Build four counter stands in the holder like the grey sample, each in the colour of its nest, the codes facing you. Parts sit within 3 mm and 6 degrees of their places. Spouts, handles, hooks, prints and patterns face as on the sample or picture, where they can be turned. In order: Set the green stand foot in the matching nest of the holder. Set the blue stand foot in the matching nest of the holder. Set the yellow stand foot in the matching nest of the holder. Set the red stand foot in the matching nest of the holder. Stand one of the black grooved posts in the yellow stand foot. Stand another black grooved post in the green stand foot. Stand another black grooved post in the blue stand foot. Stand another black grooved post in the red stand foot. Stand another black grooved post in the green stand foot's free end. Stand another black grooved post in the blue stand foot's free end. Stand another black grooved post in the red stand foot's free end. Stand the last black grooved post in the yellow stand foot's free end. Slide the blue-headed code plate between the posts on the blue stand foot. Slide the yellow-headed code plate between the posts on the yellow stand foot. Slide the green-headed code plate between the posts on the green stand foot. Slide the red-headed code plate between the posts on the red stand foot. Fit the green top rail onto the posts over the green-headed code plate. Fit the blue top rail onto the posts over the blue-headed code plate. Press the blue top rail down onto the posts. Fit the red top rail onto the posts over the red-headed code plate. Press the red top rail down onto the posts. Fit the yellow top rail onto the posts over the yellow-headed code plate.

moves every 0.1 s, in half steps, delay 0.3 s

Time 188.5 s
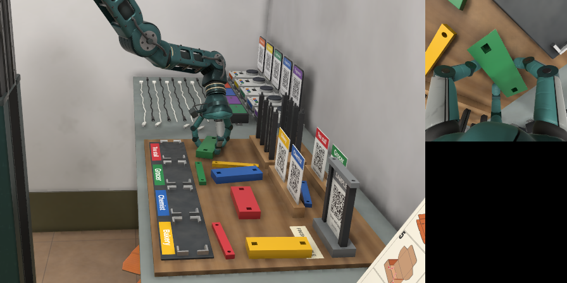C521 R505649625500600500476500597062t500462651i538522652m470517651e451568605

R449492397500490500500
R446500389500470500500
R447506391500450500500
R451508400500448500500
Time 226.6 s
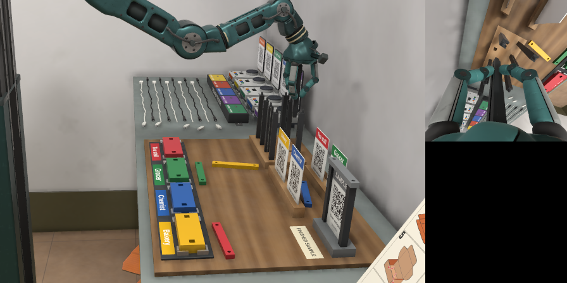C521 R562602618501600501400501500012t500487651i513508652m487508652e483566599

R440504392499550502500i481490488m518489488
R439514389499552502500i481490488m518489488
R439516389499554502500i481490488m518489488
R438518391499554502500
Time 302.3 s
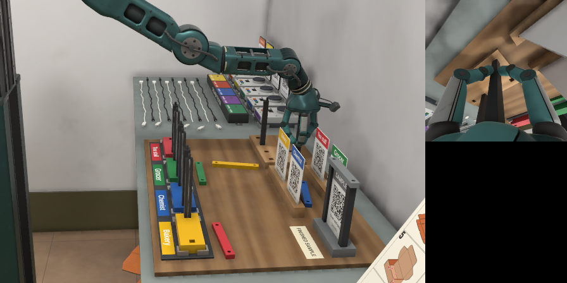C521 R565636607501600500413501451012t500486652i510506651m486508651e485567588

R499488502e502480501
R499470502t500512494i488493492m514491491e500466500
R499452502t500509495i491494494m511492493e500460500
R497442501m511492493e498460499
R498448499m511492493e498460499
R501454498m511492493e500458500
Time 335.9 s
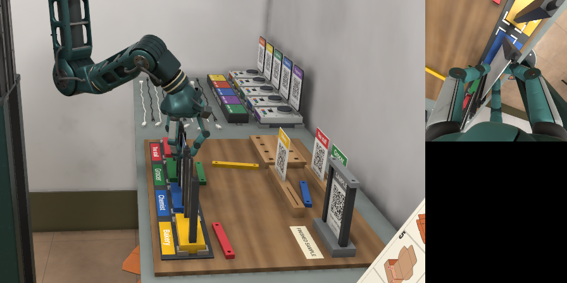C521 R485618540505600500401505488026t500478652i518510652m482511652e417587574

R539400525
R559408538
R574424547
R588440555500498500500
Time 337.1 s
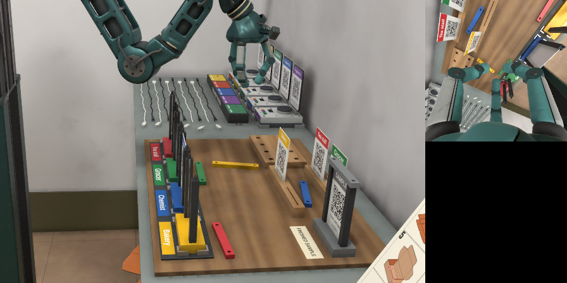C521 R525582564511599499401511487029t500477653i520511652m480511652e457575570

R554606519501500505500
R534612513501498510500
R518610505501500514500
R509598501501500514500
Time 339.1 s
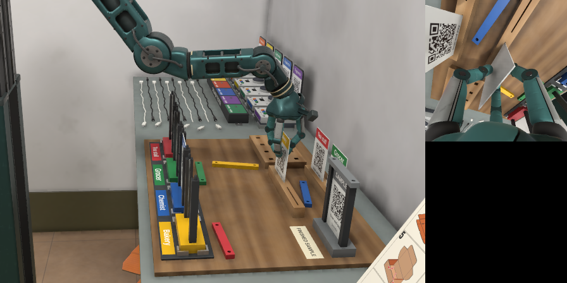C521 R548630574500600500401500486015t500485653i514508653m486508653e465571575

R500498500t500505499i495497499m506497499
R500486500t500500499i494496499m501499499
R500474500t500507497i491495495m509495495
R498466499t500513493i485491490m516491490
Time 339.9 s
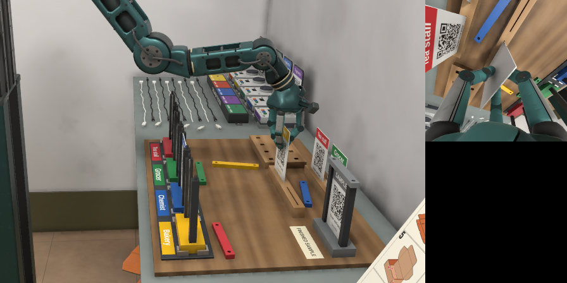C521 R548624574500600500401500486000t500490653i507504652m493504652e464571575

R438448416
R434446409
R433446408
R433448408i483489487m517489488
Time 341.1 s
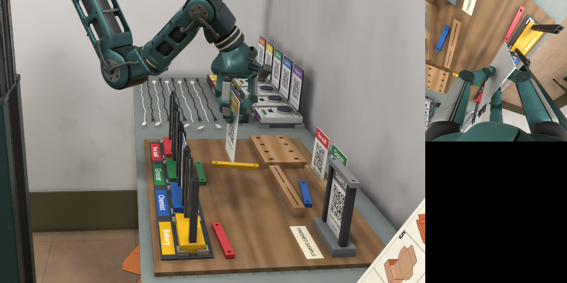C521 R509591522501600500401501486000t500491652i506504652m494504652e450575551

R443498439i483487487m516487488
R460520465503500506500i484487487m516487488
R477528487506500510500i484487487m516487488
R492520498505500507500i484487487m516487488
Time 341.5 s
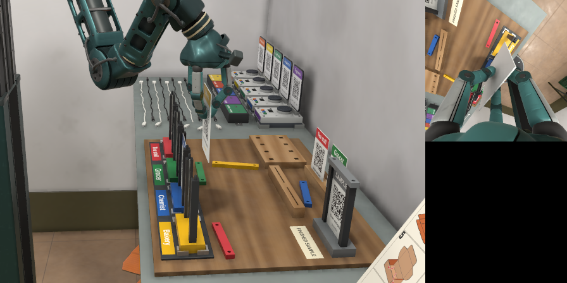C521 R495584504505600497401504486000t500491652i506504652m494504652e445572540

Ri484487487m516487488
Ri484487488m516487488
Ri484487488m515487488
Ri484487487m515486488
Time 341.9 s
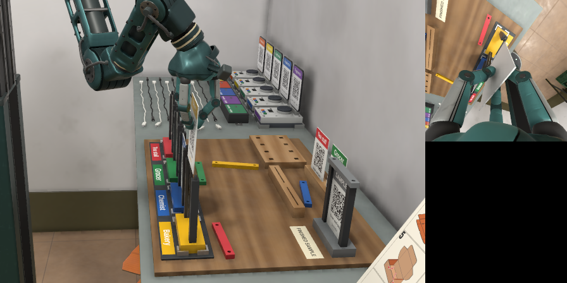C521 R490588501500600500401500486000t500491652i506504652m494504652e442573539

Ri484486487m515486488
Ri484486487m515486488
R500502500500500496500t500518489i485486487m515486488
R501506498501500494500i485486487m515486488
R500508500500500496500i485486487m515486488
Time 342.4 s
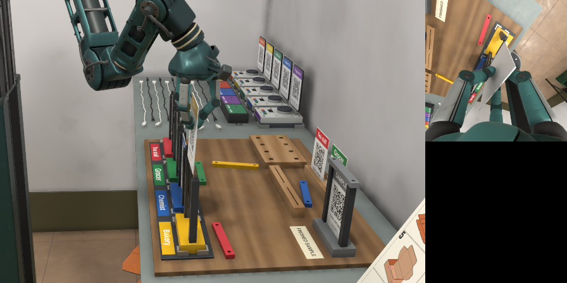C521 R490588501500600500401500486000t500491652i506504652m494504652e443573538

R500508500i485486487m515486488
Ri485486488m515486489
Ri485486488m514486489
Ri485486488m514486488
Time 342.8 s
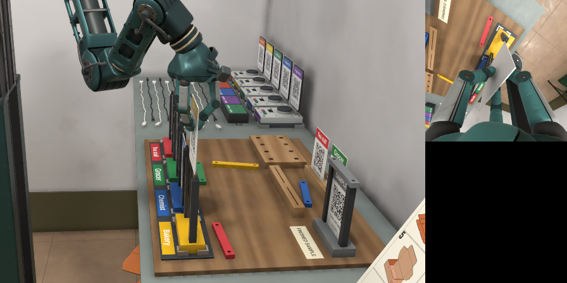C521 R490589501503600501401503486000t500491652i506504652m494504652e441573539

Ri485486488m514486488
Ri485486488m514486488
Ri485486488m514486489
Rt500519489i486486488m514486489
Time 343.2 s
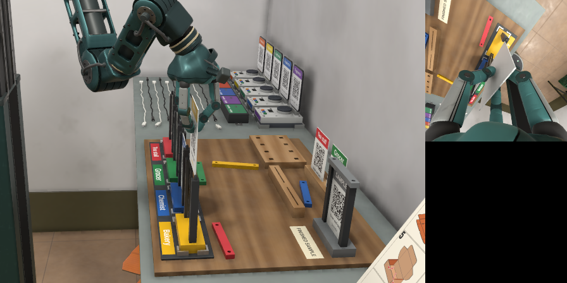C521 R491590501503600500401503486000t500491652i506504652m494504652e441574539

R500502500i486486488m514486489
R498504499502500501500i486486488m514485489
R497506501i486486488m514485489
R500506500i486486488m514485489
R500506500i486486488m514485489
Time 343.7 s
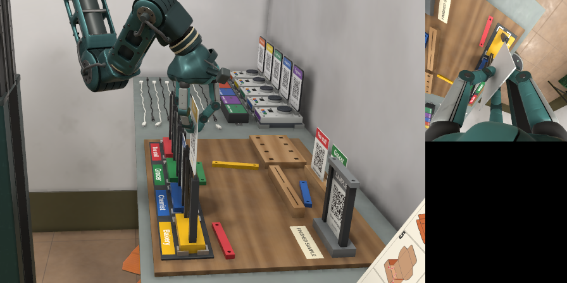C521 R490590500503600501401503486000t500491652i506504652m494504652e441574539

Ri486486489m513485489
Ri486486489m513485489
Ri486485489m513485489
Ri486485488m513485489
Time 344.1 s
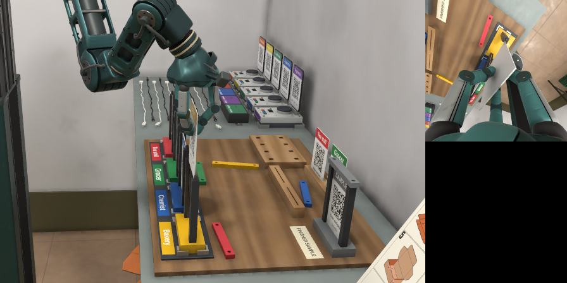C521 R490591501502600501401502486000t500491652i506504652m494504652e441574540

Ri486485488m513485489
R500502500i486485488m513485489
R500510500i487485489m513485489
R500520500i487485489m513485489
R500528500i487485489m513485489
R499538502i487485489m513485489
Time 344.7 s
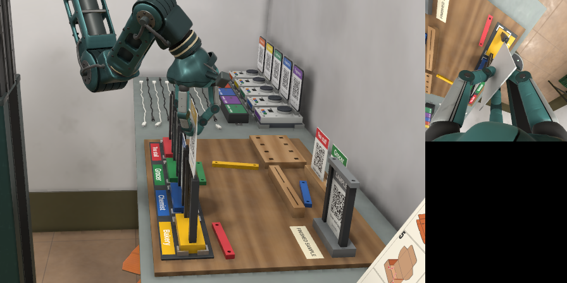C521 R490591500502600501401503486000t500491652i506504652m494504652e441574540

R499548502i487485489m512485490
R500556500i487485489m512485490
R500562500i487485489m512485490
R500564500i487485489m512485490
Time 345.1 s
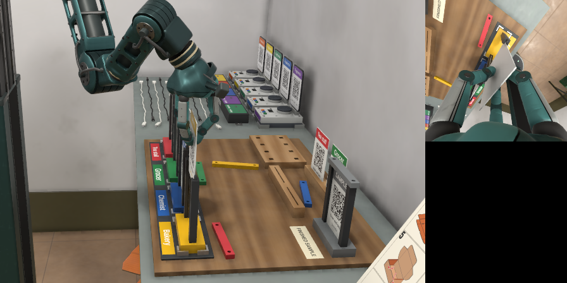C521 R490598500502600501401503486000t500491652i506504652m494504652e439576542

R499564502i487485489m512485490
R499560502i487485489m512485490
R499552502i488485489m512485490
R500542500i488485489m512485490
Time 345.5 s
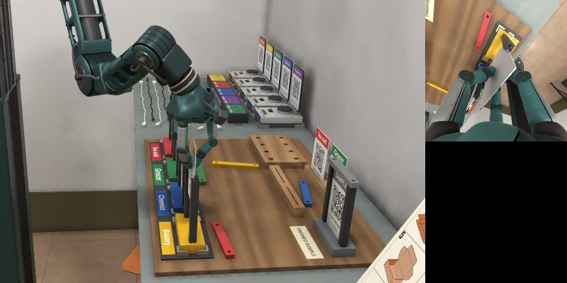C521 R490611500502600501401502486000t500491652i506504652m494504652e436579547

R500530500i488485489m512485490
R500522500i488485489m512485489
R500514500i488485489m511485489
R500506500i488485489m511485490
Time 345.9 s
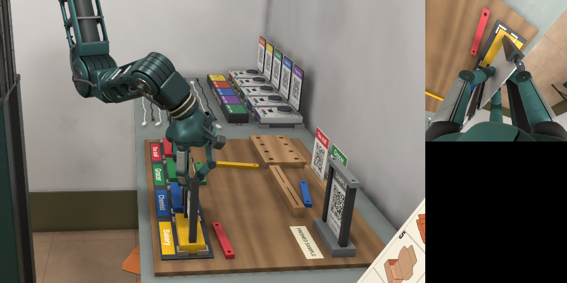C521 R490622501502600501401502486000t500491652i506504652m494504652e434580549

Rt500519488i488485489m511485490
R500504500i488485489m511485490
Ri489485490m511485491
Ri489485490m511484491
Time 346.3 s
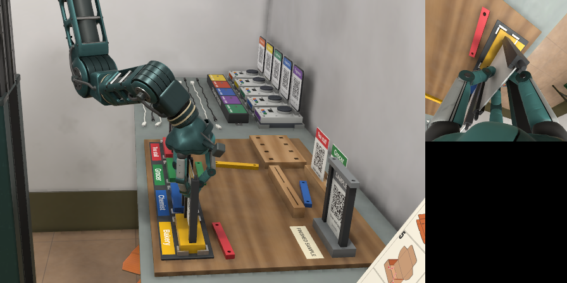C521 R490625501503600501401503486000t500491652i506504652m494504652e433581550

Rt500515492i490491493m509488493
Rt500505498i497496498m503496498
R500506500t500499500i501500500m499500500
Rt500499500m499501500
Rt500499500i502501500m498501500
Rt500498500i502501500m498501500
R500500500t500495499i506504500m494503500
R500480500t500490499i511506500m489506500
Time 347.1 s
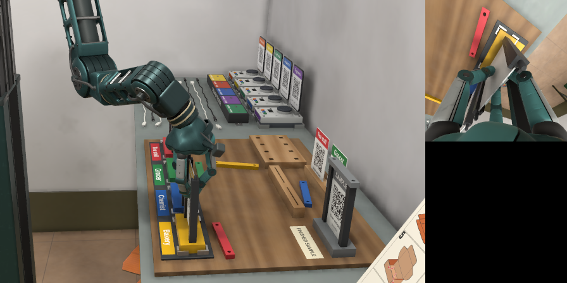C521 R490625501503600501401503486002t500489653i507504652m493504652e433581550

R500460500m491505500
R500446500t500496500i506503500
R501440503i502501501m498501501
R503432502
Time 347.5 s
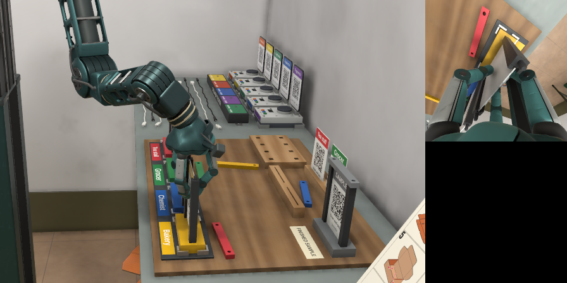C521 R490624501502600501401503486014t500484652i512507652m488507652e433581550

R511426504
R530422515
R553424528t500498501i501501500m499501500
R576442541
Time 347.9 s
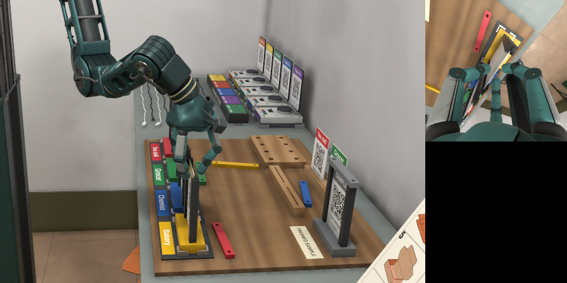C521 R490611501503600501401503486025t500479652i518511653m482511653e435579547

R594462549503500499500t500498500
R604480555506500497500
R606490556507502495500
R604496555514502492500
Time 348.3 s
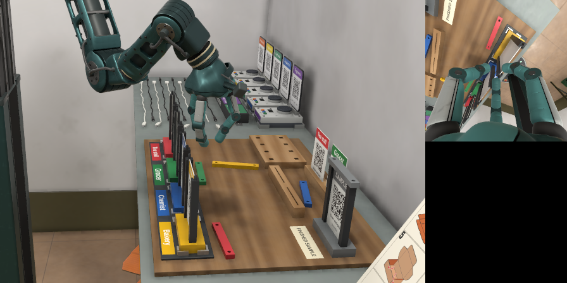C521 R501596506502600501401503486027t500478653i519511653m481511653e445574544

R603498554520502489500
R603496554521502487500
R604496553519502488500
R605498554518502489500
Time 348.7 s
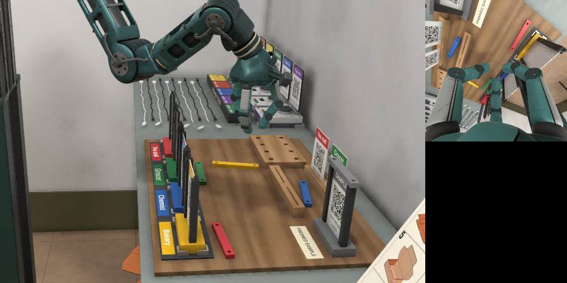C521 R524593519505600508401506487028t500477652i519511653m481511653e457569546

R604498555515502490500
R603496554
R599496552502500497500
R587498545
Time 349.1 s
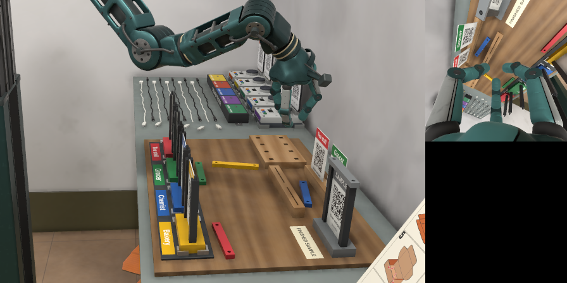C521 R547592531513597522402515490028t500477652i519511653m481511653e468560547

R573498537
R554498526
R538498517
R519500506
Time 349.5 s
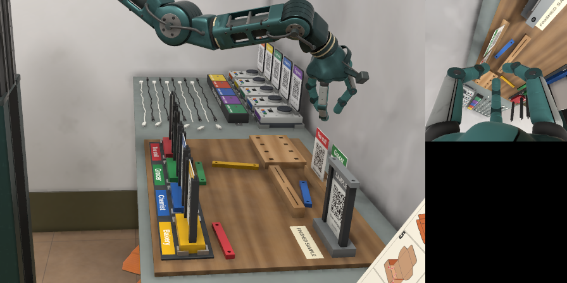C521 R569591542514595526402517491028t500477652i519511653m481511653e482546550

hold
hold
hold
hold
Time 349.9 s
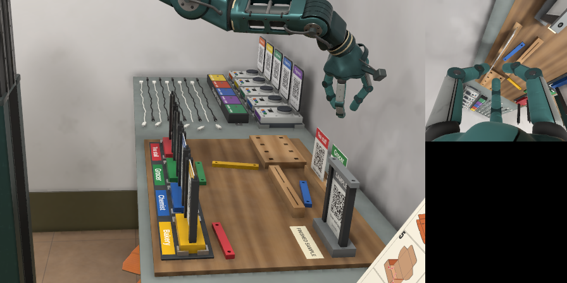C521 R577591547515595526402518491028t500477652i519511653m481511653e489533552

R500502500
R500510500e500510500
R500522500e500524500
R500536500e500536500
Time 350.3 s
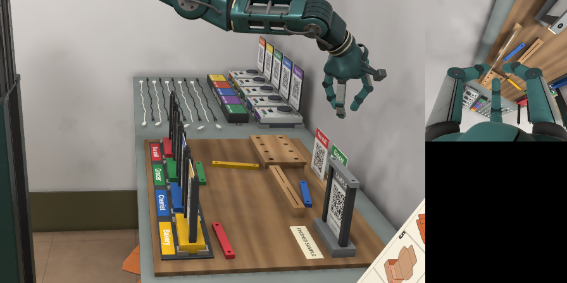C521 R577591547516595526402518491028t500477652i519511653m481511653e489534552

R500546500e501540498
R500552500e501536498
R501544498e501534498
R502538501e501538498
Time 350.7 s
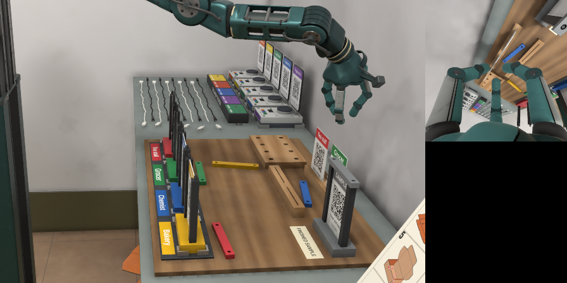C521 R577596547516595526402518491028t500477652i519511653m481511653e489538552

R500542500e500542500
R500544500e500544500
R500542500e498546499
R500540500e500544500
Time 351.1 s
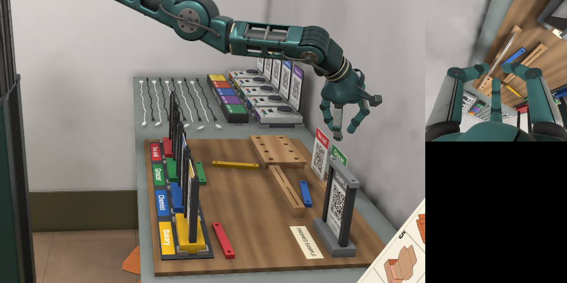C521 R577606547516595526402518491028t500477652i519511653m481511653e489546551

R500542500e500542500
R500544500e500542500
R500544500e500544500
R500544500e500544500
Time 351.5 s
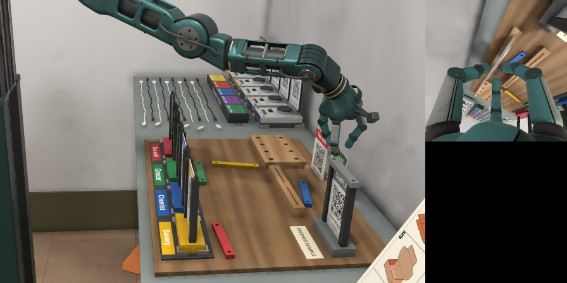C521 R577616547516595526402518491028t500477652i519511653m481511653e489556551

R500542500e500544500
R500542500e500544500
R499536502e497548501
R499526502e497544501
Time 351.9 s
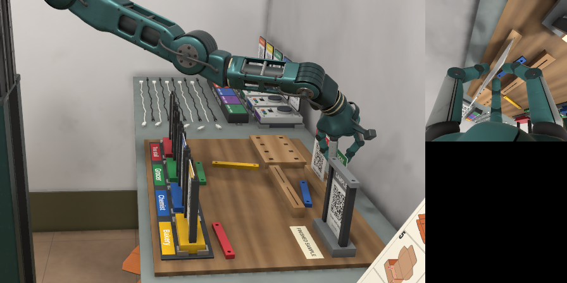C521 R577625547516595526402518491028t500477652i519511653m481511653e489565551

R500514500e500524500
hold
hold
hold
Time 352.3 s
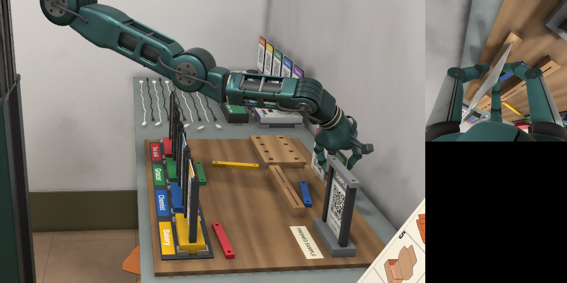C521 R577633547516595526402518491028t500477652i519511653m481511653e489575552

hold
R499504502t500502500i497498500m503498500
R501504503503502499500t500505500i495497500m505497500
R501502503
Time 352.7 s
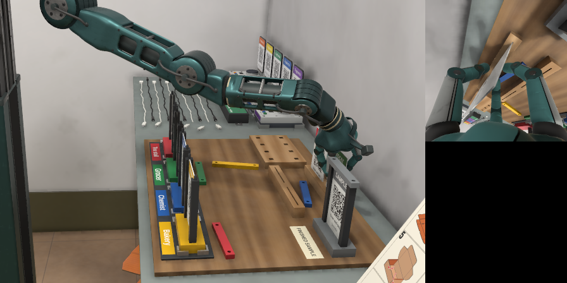C521 R577634547516595526402518491028t500477652i519511653m481511653e489576551

R500502500500500500500t500505500i495497499m505497499
Rt500505500i495497499m505497499
Rt500505500i495497500m505497500
Rt500505500
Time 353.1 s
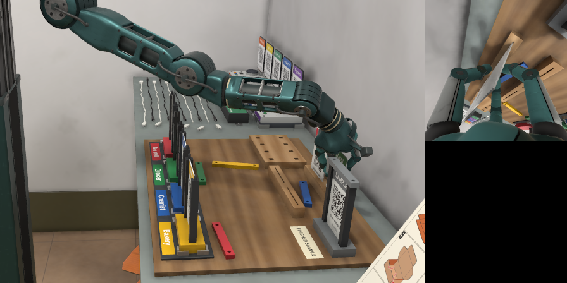C521 R577634547516595527402519492019t500482652i515509653m485509653e489577551

Rt500505500i496498500m504498500
Rt500505500i495497500m505497500
Rt500499500
Rt500499499i495497499m505497499
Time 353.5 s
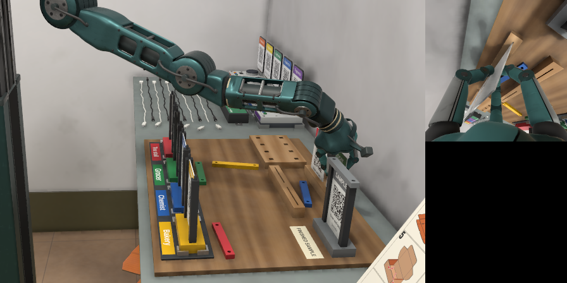C521 R577634547516595526402519491007t500488652i510506653m490506653e489576551

Rt500507497i492495495m508495495
Rt500515494i486492490m514492490
Rt500519490i480489484m520489484
R500498500i481489485m519489485
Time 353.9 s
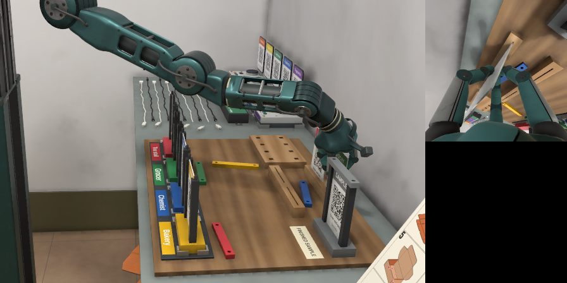C521 R577634547516595526402519491003t500487653i507504653m493504653e489576551

R500494500t500518490i481489486m519489486
R502484501e500486500
R502474501e500470500
R502464501e500462500
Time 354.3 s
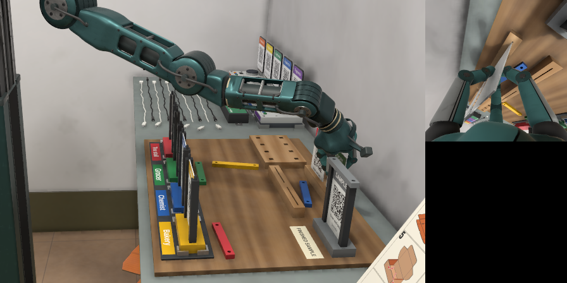C521 R577634547515595526402518491000t500490653i506503652m494503652e489576551

R500458500e500462500
R502448501e497462501
R500448500e497462501
R500454500e498460499
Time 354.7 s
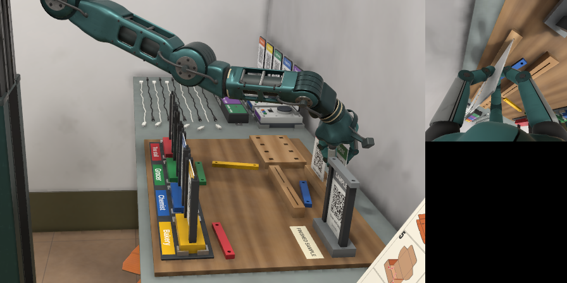C521 R577628547516595526402518491000t500490652i506503652m494503652e489571552

R498460499e500460500
R500462500e500460500
R500462500e500462500
R500462500e500462500
